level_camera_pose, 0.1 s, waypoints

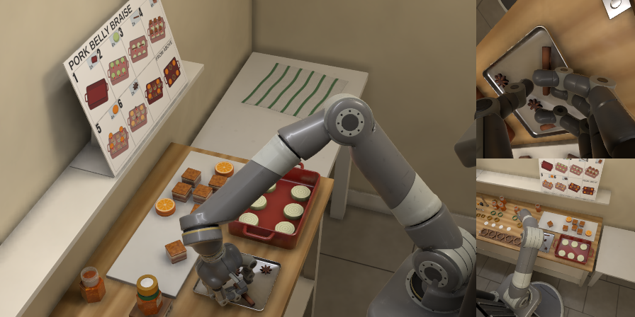R -30 1350 1090, 23 96 17, -79 28 -55, 25, tips 0 -46 176, 30 -18 147, 0 2 169, -30 -18 147. Base. Camera 1376, -1 65 76, 100 1 0
R493838522523596517421528445025t500500500i500500500m500500500r500500500 B500500500

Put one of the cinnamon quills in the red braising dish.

R493840522524596516421529446020t500499500i500499500m500494498r500499500
